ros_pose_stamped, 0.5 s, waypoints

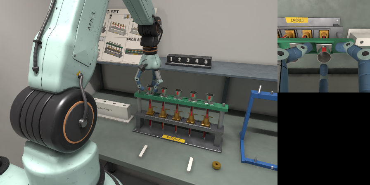R 480 -14 227, 1 0 -100, 50 87 1, 52, tips 0 -34 147, 29 17 147, -30 17 146. Base. Camera -235 -282 558, 82 37 -42, 40 -92 -3
pose: {position: {x: 0.4796, y: -0.0137, z: 0.2265}, orientation: {x: 0.258, y: 0.966, z: 0.003, w: 0.005}}
gripper: {position: 0.0521}
thumb: {thumb_x: 0.0000, thumb_y: -0.0338, thumb_z: 0.1466}
index: {index_x: 0.0294, index_y: 0.0171, index_z: 0.1466}
middle: {middle_x: -0.0297, middle_y: 0.0171, middle_z: 0.1462}
base: {forward: 0.0000, left: 0.0000, turn_left: 0.000}

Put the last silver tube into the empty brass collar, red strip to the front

pose: {position: {x: 0.4725, y: -0.0177, z: 0.2622}, orientation: {x: 0.257, y: 0.966, z: 0.006, w: 0.017}}
gripper: {position: 0.0523}
index: {index_x: 0.0300, index_y: 0.0175, index_z: 0.1465}
middle: {middle_x: -0.0297, middle_y: 0.0172, middle_z: 0.1462}
